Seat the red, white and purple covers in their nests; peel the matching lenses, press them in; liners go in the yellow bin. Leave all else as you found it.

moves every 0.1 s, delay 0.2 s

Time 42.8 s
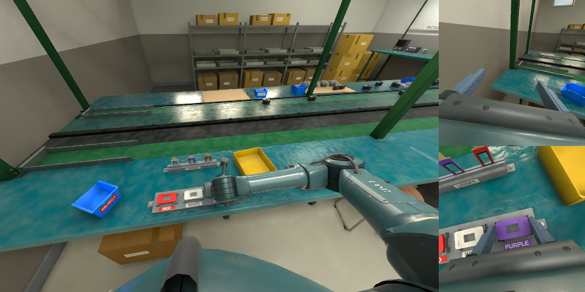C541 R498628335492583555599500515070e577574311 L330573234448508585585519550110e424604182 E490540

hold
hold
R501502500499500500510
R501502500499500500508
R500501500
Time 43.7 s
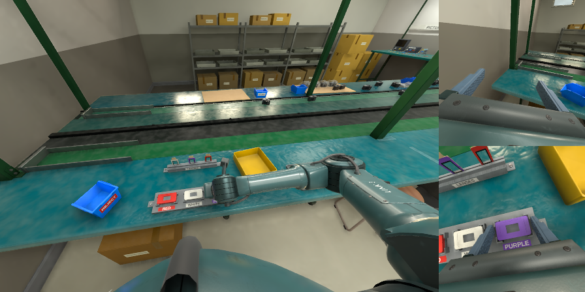C541 R498629335492584554599500515078e577574311 L330573234448508585585519550110e424604182 E490540

R496479506501486499500e511481505
R495478511501483499500e512478505
R494480515502482499500e512480503
R493481517502481499500e511481502
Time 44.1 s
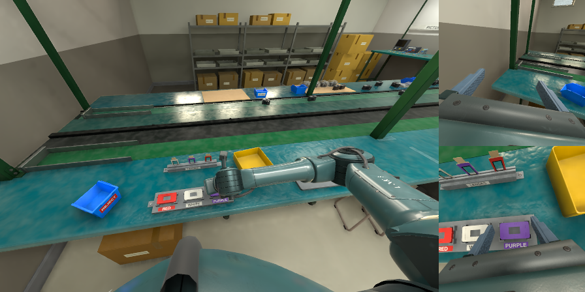C541 R497622336486583554596498528078e580569312 L330573234448508585585519550110e424604182 E490540

R493481517501482499500e509481502
R494482517501482499500e507481502
R493482517502482499500
R494484517502482499500
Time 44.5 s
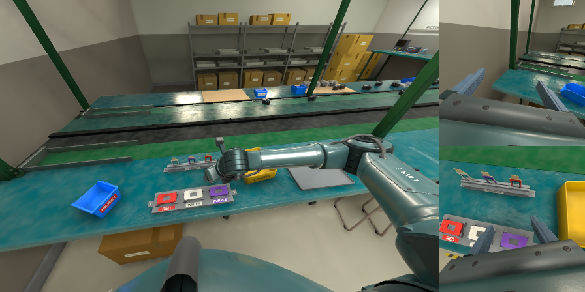C541 R494613344471582549583496556078e584561313 L330573234448508585585519550110e424604182 E490540

R494487516502482499500
R494492515501481498500
R494496514501481498500
R494498513502482499500
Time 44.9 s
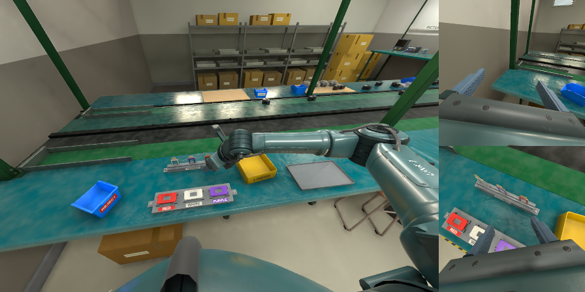C541 R491607351460582542565493576078e586554314 L330573234448508585585519550110e424604182 E490540

R495501513502482499500
R495502513502482499500
R495502513502482499500
R495502513502481499500
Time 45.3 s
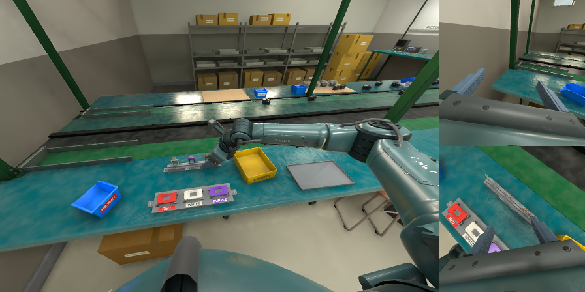C541 R489606357452582531541490590078e586552315 L330573234448508585585519550110e424604182 E490540

R495502513502481498500
R495502513502482498500
R495502513502482499500
R496502512502482499500
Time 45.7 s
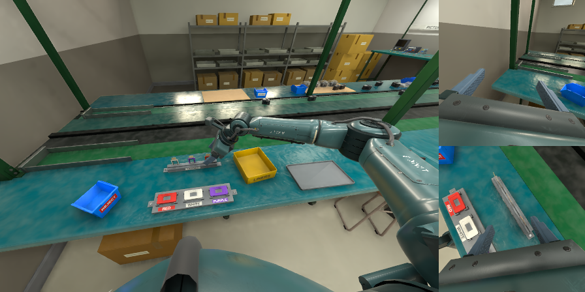C541 R487607362446582519515487598078e582552316 L330573234448508585585519550110e424604182 E490540

R497502510502483499500
R497501508501487499500
R498501506501492499500
R499501503501495500500
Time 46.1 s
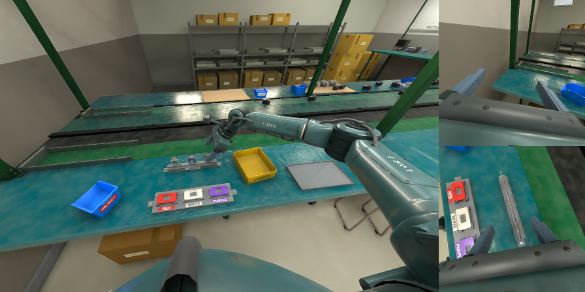C541 R485608367444583508492485599078e576554318 L330573234448509585585519550110e424604182 E490540

hold
hold
hold
hold
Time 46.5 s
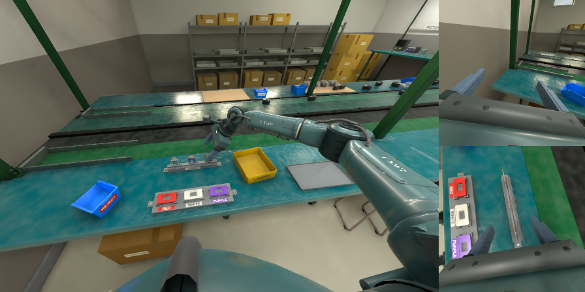C541 R485608368444583504484484597078e573555319 L330573234448508585585519550110e424604182 E490540

hold
L500500501
L501501505500501500500
L502501512501503500500
L504502521501505500500
L506503529502507500500e494501505
L509503538503509499500e493501505
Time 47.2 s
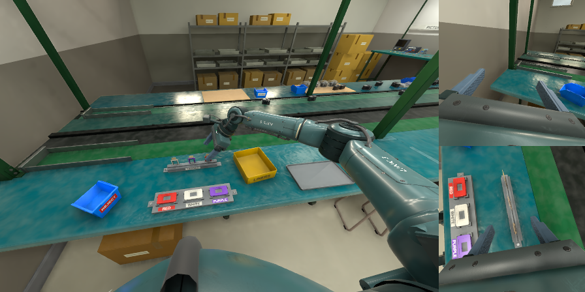C541 R485608368444583504484484597078e573555319 L330574236450508586586519548110e423604182 E490540

L513504545503510499500e491502508
L517504551503512500500e490502510
L522504556503514500500e489502511
L528503560503515499500e488502513
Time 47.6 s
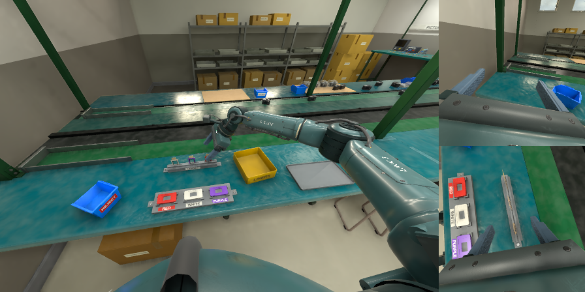C541 R485608368444583504484484597078e573555319 L334575252461505592591516538110e420605185 E490540

L535503563503516499500e487502514
L541503563504517499500e486502514
L547503562504518498500e486501515
L553503560503518498500e485500516
